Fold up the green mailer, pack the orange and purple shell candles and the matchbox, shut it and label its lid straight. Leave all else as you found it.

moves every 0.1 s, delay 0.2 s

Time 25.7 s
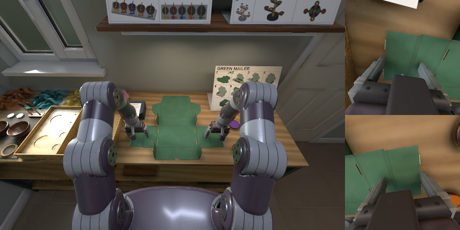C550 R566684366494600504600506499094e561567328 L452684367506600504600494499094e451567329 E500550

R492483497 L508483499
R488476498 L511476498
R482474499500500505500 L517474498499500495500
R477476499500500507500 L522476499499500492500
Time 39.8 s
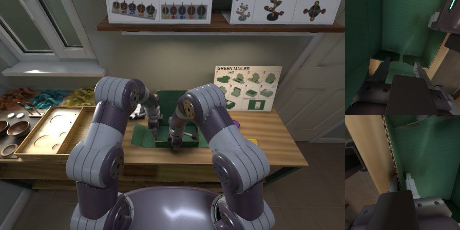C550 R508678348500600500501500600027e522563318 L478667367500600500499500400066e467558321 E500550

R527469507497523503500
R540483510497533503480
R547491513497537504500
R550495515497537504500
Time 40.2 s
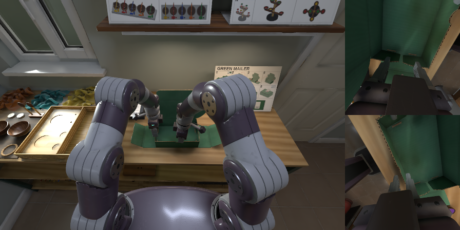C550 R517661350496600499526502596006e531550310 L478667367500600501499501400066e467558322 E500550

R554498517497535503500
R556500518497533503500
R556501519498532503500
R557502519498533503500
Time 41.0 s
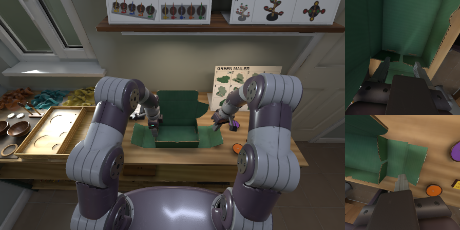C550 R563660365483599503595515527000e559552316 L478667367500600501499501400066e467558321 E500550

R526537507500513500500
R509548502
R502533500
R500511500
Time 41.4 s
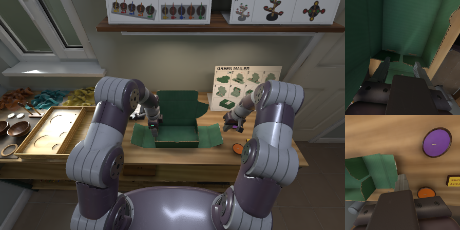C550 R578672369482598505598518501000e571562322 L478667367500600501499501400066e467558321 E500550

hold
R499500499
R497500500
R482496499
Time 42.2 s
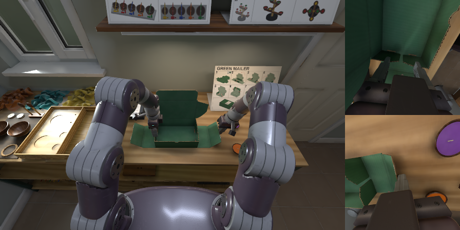C550 R569675369483598505599517500000e568565325 L478667367500600501499501400066e467558322 E500550

R467480499500500500514
R470484499
R472488500499500501531
R474493500
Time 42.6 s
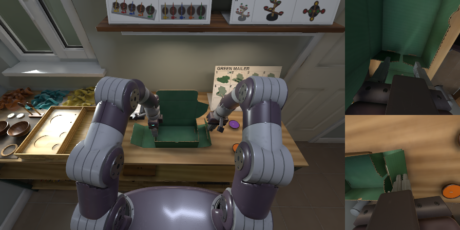C550 R556667368484599506599516500005e558558321 L478667367500600501499501400066e467558321 E500550

R474497500500500501520
R474503500
R475509499500500501510
R478514499
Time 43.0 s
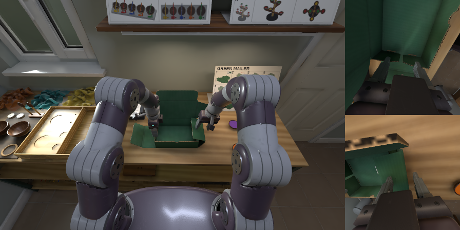C550 R544664369483598505599517500056e551555320 L478667367500600501499501400066e467558322 E500550

R482517500500499500494
R489520500
R497520500500500500490
R503517500
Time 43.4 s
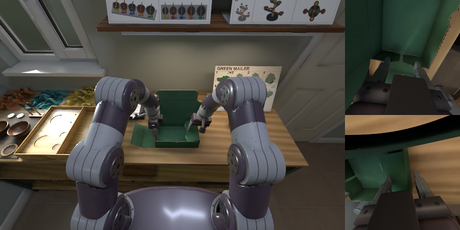C550 R535670368483598505599517501060e546558322 L478667367500600501499501400066e467558321 E500550

R507513501502500500492
R505508502508501498500
R503503504515502495500
R502499505519502494500
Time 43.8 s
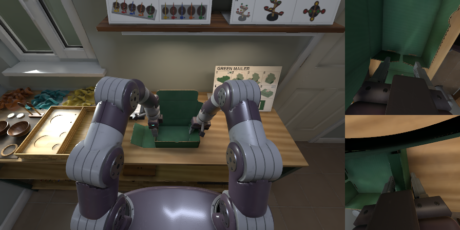C550 R536677369483598507599517500045e547563326 L478667367500600501499501400066e467558321 E500550

R502499505519501494500
R503499504517501494500
R503499502515501495500
R502500502515501495500
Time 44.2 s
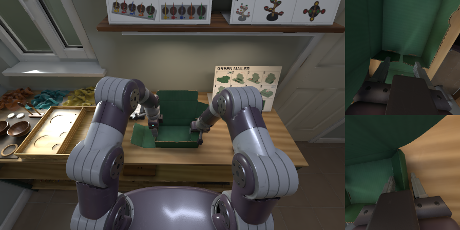C550 R537677371491594534600509502045e544563318 L478667367500600500499500400066e467558322 E500550

R503501502515502495500
R503501502512501496495
R503501501
R503501501501500499465
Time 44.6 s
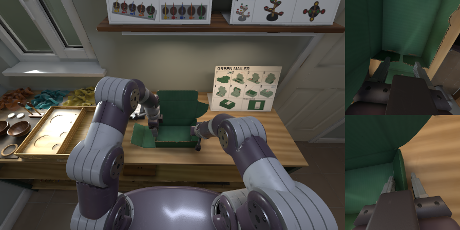C550 R538677372499583555600501500045e544572301 L478667368500600501499501400066e467559322 E500550

Re500497505 Le501504502
hold
hold
hold
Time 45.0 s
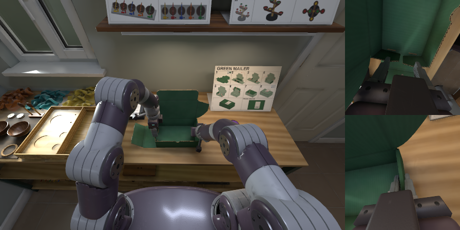C550 R539677372499582558600500500016e544575297 L477667367500600501499501400066e467559322 E500550

hold
hold
hold
hold
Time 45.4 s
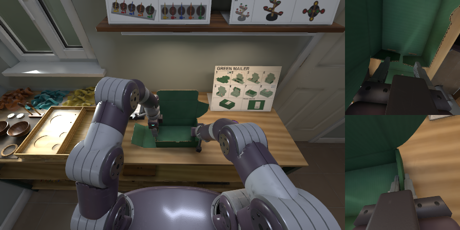C550 R539677372500582558600500500015e544575298 L478667367500600501499501400066e467559322 E500550

R498505500499500500504
R499508500
R499512499e499506507
R499517499e498509510
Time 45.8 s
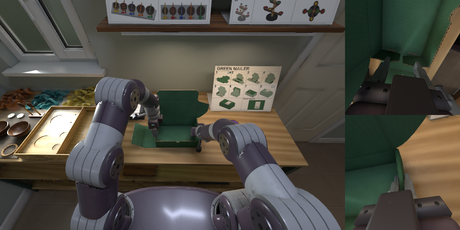C550 R539678373500582558600500500015e544575298 L478667368500600501499501400066e467559322 E500550

R498521499e498511510
R498521499e498512509
R498520499e499512506
Re499514502
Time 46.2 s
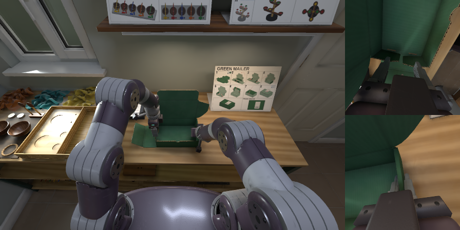C550 R540679373500582558600500500014e544576301 L478667368500600501499501400066e467559323 E500550

R498517499
hold
hold
R498514500 L492493498499495500460
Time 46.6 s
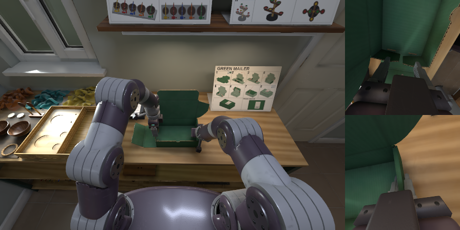C550 R540680373500583556600500500014e544575303 L478667368501600501499501400067e467559323 E500550

R498512500e499509500 L484479498499489499460e495493495
R498509500e499507502 L479481501499479498460
R498508500e499506501 L475492501498469497471e491494499
R498507500 L474498502498465496500
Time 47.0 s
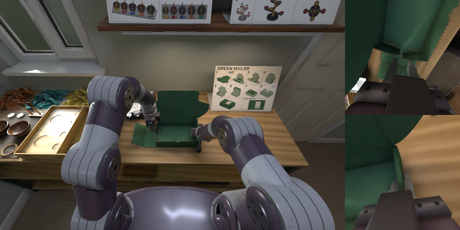C550 R540680373500583556600500500014e544575302 L474661367502600499512499401019e465556320 E500550

Re499505501 L473499503498465496500e489500500
L473499502498465496500
L473499501498465496500
L474499501498465496500
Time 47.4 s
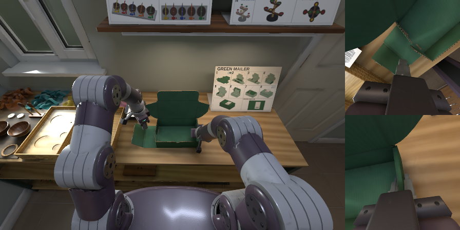C550 R540681372500583556600500500014e544575303 L462661367508600499560494420000e457555319 E500550

L474500502498465496500
L473500502498466496500
L473501502498467496500
L475510501498473497500
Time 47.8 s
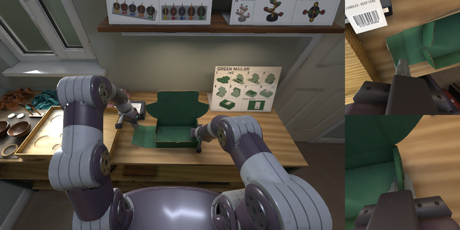C550 R540681372500583556600500500014e544575303 L450661368515599502592487463000e449555319 E500550

L478522501498480498500
L487537501499489500500
L496544500
R498507500502500500500 L500530500
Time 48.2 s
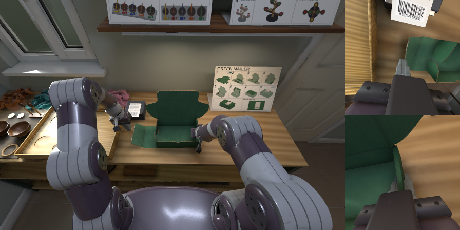C550 R540681372500583556600500500014e544575303 L441666369518598505598482498000e441558320 E500550

L501510500501501500500
hold
hold
L516496500
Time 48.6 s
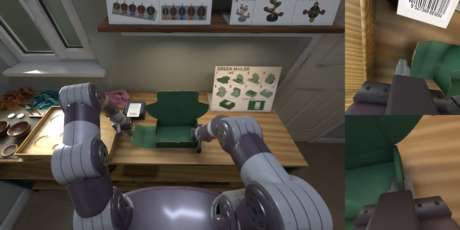C550 R540681372500583556600500500014e544575303 L440678369517598505598482501000e439566326 E500550

L533491500500501500500
L540485500
L541482500
L537480500
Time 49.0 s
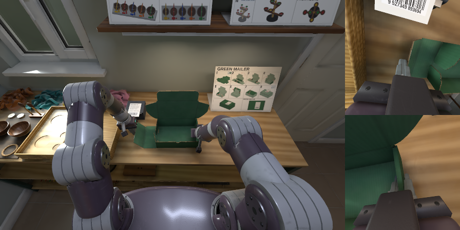C550 R540681372500583556600500500014e544575303 L446676369517598506599483500000e444564325 E500550

L533480500500500500514
L529484500
L527488500500500499534
L526493500
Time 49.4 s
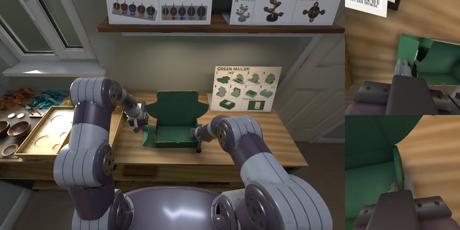C550 R539681372500583556600500500014e544575303 L464667369516599506599484500014e454558321 E500550

L525498500500501499520
L525504500
L524508500500500499510
L522514500
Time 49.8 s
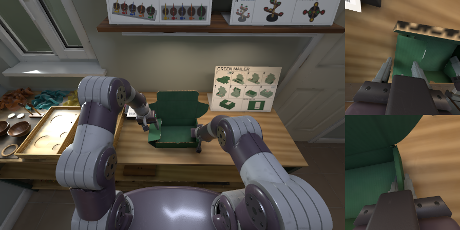C550 R539681372500583556600500500014e544575303 L474664369516598506599483500056e460556320 E500550

L518518501500500500495
L511519500
L503519500500500500492
L496517500
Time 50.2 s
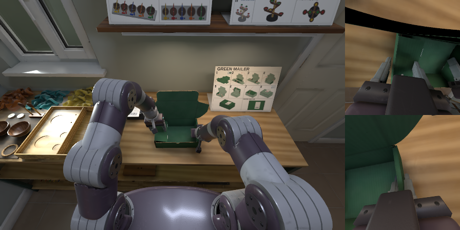C550 R539681372500583556600500500014e544575303 L484671369517598506599483500061e465560322 E500550

L492514501503500500491
L494509504515499504500
L496504507529498509500
L496500508536497511500e518497483
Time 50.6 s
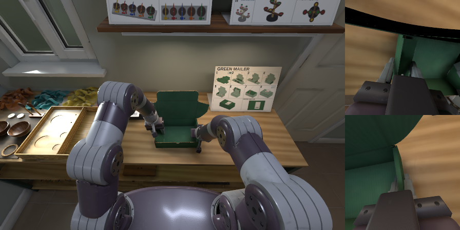C550 R539681372500583556600500500014e544575303 L482677369517598507599483500044e465564325 E500550

L496498507534497511496
L495498504521498507500
L496499502508499503466
hold
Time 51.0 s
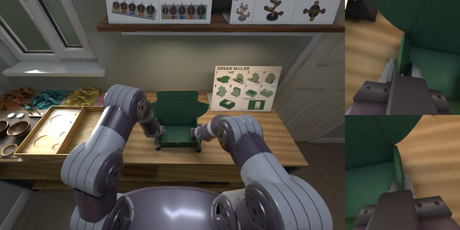C550 R539680372500583556600500500014e544574303 L480677372501584555600499499041e472563319 E500550

Re499507501 Le499502497
hold
hold
hold
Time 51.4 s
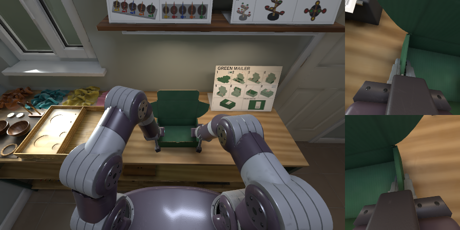C550 R540679372500583556600500500014e544573303 L480676372500582557600500500015e473563318 E500550

L502500500
hold
hold
hold
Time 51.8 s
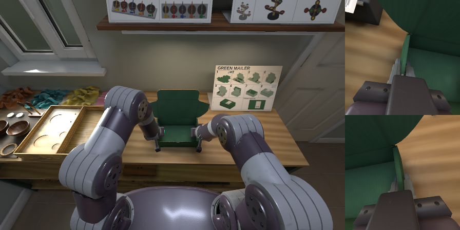C550 R540679372500583556600500500014e544573303 L479676373500582557600500500014e473564318 E500550

L502503500500500500504
L501507500
L501511500
L501516500
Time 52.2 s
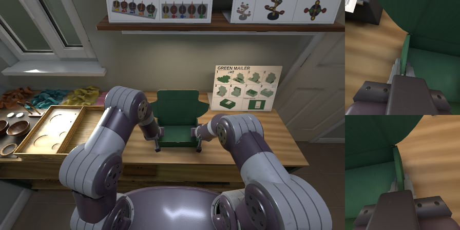C550 R540679373501583556600499500014e544573304 L479677373500582557600500500014e473564319 E500550

L501519500
L502520500
L502519500
L502518501
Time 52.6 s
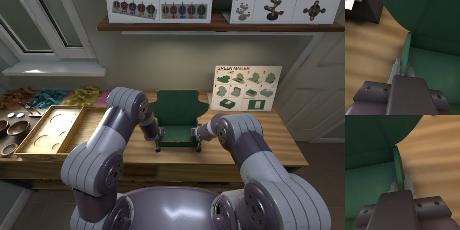C550 R540680373501583556600499500014e544573305 L479679373500582557600500501014e473565320 E500550

hold
hold
hold
hold
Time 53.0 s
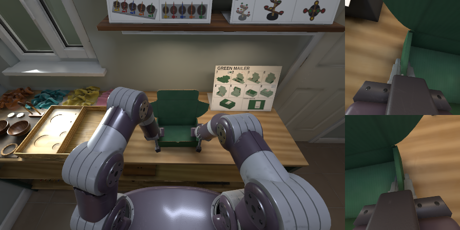C550 R540679373501583556600499500014e544573305 L479679373500583556600500501014e473566321 E500550

hold
hold
R499503500502500500521 L501507500503501500520
R499497499499499501500 L500498499
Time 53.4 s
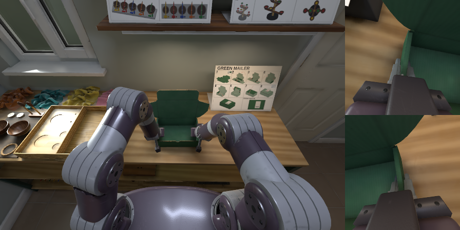C550 R540679373501583556600499500014e544573305 L479679373500583555600500500014e473566321 E500550

R497483495486498507500 L500481498
R495466490473497513500e512471505 L500464496e499488490
R495456486466496515500e509484502 L500456494e495467477
R500456485466493513540 L499457495501501500516e492469474
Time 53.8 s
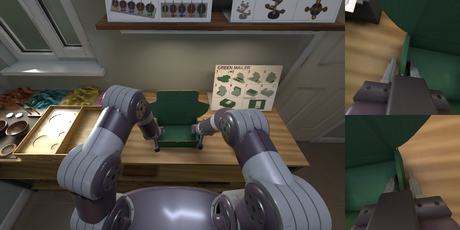C550 R539676371496588548600504501035e545568303 L479676371500583556600500500034e471562316 E500550

R523472484479480504540 L495472498501506499500
R544489485494466497530 L490485501502512498500
R553502481501460494500 L488491500502513498500
R554506476503459493500 L488491499502513499500
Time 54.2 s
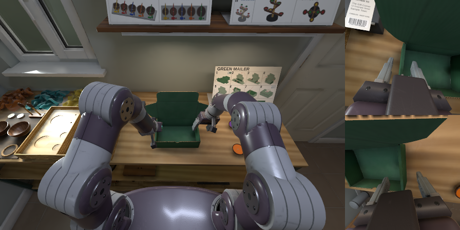C550 R544661365478597504596521518077e551565306 L477661370505581558600499493050e467552307 E500550

R554508474503459492500 L489492499501513499500
R554509474502459492500 L488492500501514498500
R554509475503459492500 L485491500502517498500
R554509475503459492500 L483490499503520498500
